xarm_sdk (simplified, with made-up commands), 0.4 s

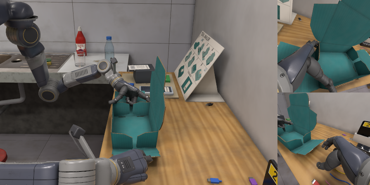R 526 -291 873, -5 61 -79, 90 37 24, 56, tips 15 11 124, 24 82 125, 6 82 125, -10 40 66, -22 39 60. L 522 105 851, 3 -84 -54, -98 -12 13, 96, tips 20 38 105, 21 -135 104, 4 -132 107, -10 -38 59, -20 -35 57. Base. Camera 550 -839 1335, 0 92 -40, 100 0 1
right.set_servo_cartesian([525.7, -291.4, 873.3, 163.2, -34.7, 122.3])
right.set_gripper_position(495)
right.move_thumb(15.2, 11.2, 124.5)
right.move_index(23.8, 82.2, 125.2)
right.move_middle(6.3, 82.0, 125.1)
right.move_ring(-9.7, 39.9, 66.0)
right.move_little(-21.6, 39.2, 59.7)
left.set_servo_cartesian([521.8, 105.4, 851.2, 165.9, -56.3, -71.4])
left.set_gripper_position(850)
left.move_thumb(20.0, 38.1, 105.3)
left.move_index(20.8, -134.5, 103.8)
left.move_middle(4.1, -132.0, 107.3)
left.move_ring(-9.6, -37.6, 58.6)
left.move_little(-19.9, -35.3, 56.6)
base.move(0.0, 0.0, 0.0)

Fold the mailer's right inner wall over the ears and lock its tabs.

right.set_servo_cartesian([523.4, -282.5, 853.3, 158.9, -32.2, 130.2])
right.move_thumb(15.0, 11.3, 124.6)
right.move_index(24.1, 81.8, 125.2)
right.move_middle(6.3, 82.2, 125.2)
right.move_ring(-9.7, 39.9, 65.8)
right.move_little(-21.0, 39.3, 59.6)
left.set_servo_cartesian([521.6, 103.6, 846.9, 166.5, -56.2, -72.0])
left.move_thumb(15.0, 36.5, 106.1)
left.move_index(19.8, -131.3, 106.3)
left.move_middle(4.3, -130.2, 108.1)
left.move_ring(-9.7, -38.0, 58.2)
left.move_little(-19.1, -35.5, 56.3)
base.move(-0.1, 0.1, 0.0)
